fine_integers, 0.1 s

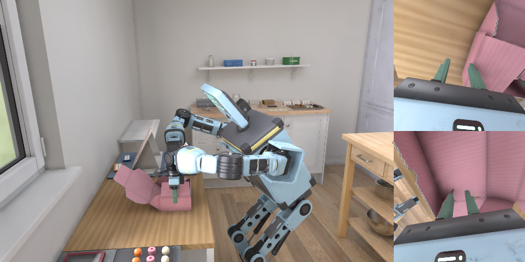R 486 -88 866, -4 1 -100, 96 -26 -5, 27. L 548 114 890, 1 1 -100, -27 -96 -1, 44. Base. Camera 821 1338 1567, -29 -92 -27, -95 31 -3
48607,-8822,86613,-24686,-18872,468,2685,54797,11412,88983,-31017,4212,-199,4354,0,0,0

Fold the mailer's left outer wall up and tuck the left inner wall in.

48916,-8972,85483,-24802,-18905,271,2602,54752,11041,88818,-31129,4285,-128,4593,1,0,0
